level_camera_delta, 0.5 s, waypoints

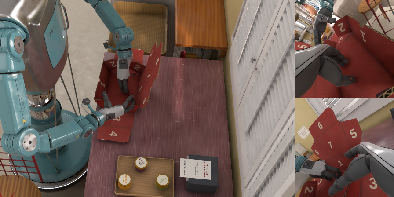R -38 1363 993, 10 26 96, 99 6 -12, 96, tips 15 -10 123, 21 102 125, 5 105 125. L -9 1435 1109, 18 98 -2, 4 1 100, 41, tips 15 -19 125, 21 -74 125, 4 -75 126. Base. Camera 2224, 5 81 59, 100 -6 0

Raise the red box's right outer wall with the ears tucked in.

R483513501498500488494t500505501i500498500m499496500 L500510501500500501495t499495500i500498500m500500500
